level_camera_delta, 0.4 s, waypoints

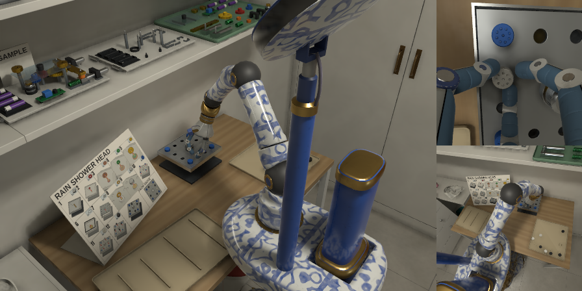R -111 1009 1340, -31 93 -18, -38 5 92, 22, tips 0 -20 147, 14 8 145, -18 11 146. Base. Camera 1118, -1 59 81, 100 2 0

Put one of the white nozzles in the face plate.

R500505500500500501485t500503498i501499500m503496499 B500500500
